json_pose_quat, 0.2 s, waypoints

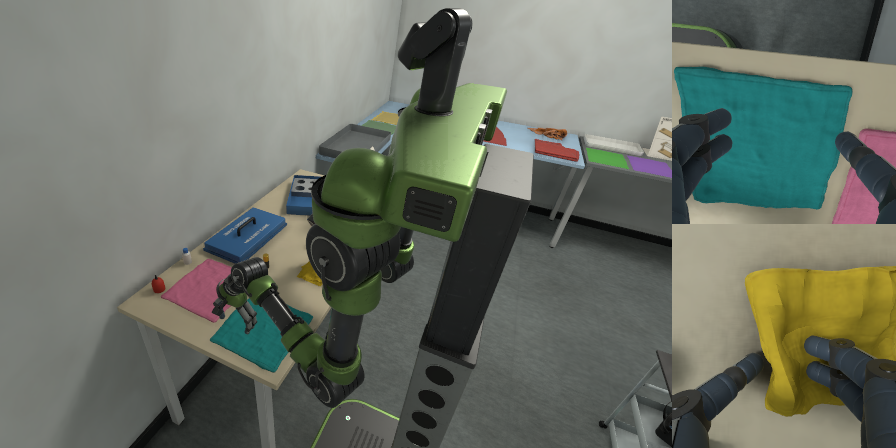R 423 -390 24, 0 14 -99, 1 99 14, 33, tips 0 -25 146, 12 25 147, -12 25 146. L 478 97 120, 0 0 -100, 100 0 0, 84, tips 0 51 146, 12 -50 147, -12 -50 147. Base. Camera -83 687 1014, 32 -76 -56, -90 -42 6
{"right": {"position": [0.423, -0.390, 0.024], "rotation": [0.001, 0.003, 0.998, 0.068], "gripper": 0.033, "thumb": [0.000, -0.025, 0.146], "index": [0.012, 0.025, 0.147], "middle": [-0.012, 0.025, 0.146]}, "left": {"position": [0.478, 0.097, 0.120], "rotation": [0.001, 0.706, 0.709, 0.001], "gripper": 0.084, "thumb": [0.000, 0.051, 0.146], "index": [0.012, -0.050, 0.147], "middle": [-0.012, -0.050, 0.147]}, "base": [0.000, 0.000, 0.000]}

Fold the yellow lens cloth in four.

{"right": {"gripper": 0.025, "thumb": [0.000, -0.020, 0.146], "index": [0.012, 0.020, 0.147], "middle": [-0.012, 0.021, 0.147]}, "left": {"gripper": 0.085, "thumb": [0.000, 0.052, 0.146], "index": [0.012, -0.051, 0.147]}}
